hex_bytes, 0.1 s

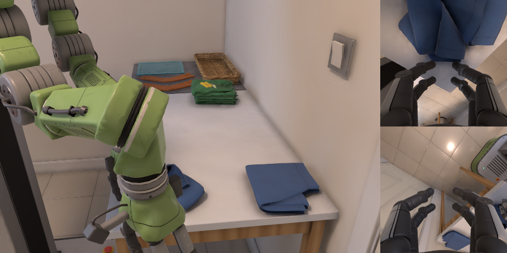R -51 405 345, 7 100 5, -66 0 75, 36, tips 19 -26 147, 18 26 147, -18 26 146, -18 -26 147. L -156 519 633, 0 100 0, 65 1 -76, 31, tips 18 24 147, 18 -24 147, -18 -24 147, -18 24 147. Base. Camera 1336, -1 45 89, 100 1 0

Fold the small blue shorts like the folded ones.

800800800800800800B6B80080080080080080080080080080080080081A7FE840800800800BED800800800800800800800800800800800800800800800
